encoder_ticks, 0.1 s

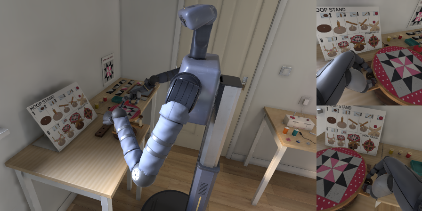R joints 1 71 -30 125 38 -35 70, 438 -236 1029, 6 50 -86, 100 -8 2, 7, tips 16 31 125, 16 61 125, 6 45 63, -10 43 56, -22 42 51. L joints 14 25 -40 118 26 -57 58, 456 -10 1029, -4 -64 -77, -100 9 -2, 7, tips 16 -32 124, 15 -63 125, 7 -45 63, -10 -43 56, -22 -41 51. Torso joints 871. Base. Camera 23 831 1650, 19 -86 -48, -96 -26 8
2064,2857,1707,3474,2479,1650,2846,7,16,31,125,16,61,125,6,45,63,-10,43,56,-22,42,51,2203,2330,1598,3386,2343,1397,2705,7,16,-32,124,15,-63,125,7,-45,63,-10,-43,56,-22,-41,51,871,0,0,2048

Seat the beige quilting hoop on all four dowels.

2061,2856,1708,3471,2476,1653,2847,0,19,44,121,17,50,122,7,45,64,-10,43,56,-21,42,51,2201,2329,1598,3383,2339,1402,2704,0,18,-43,121,17,-52,122,6,-45,63,-10,-44,55,-21,-41,51,871,0,0,2048
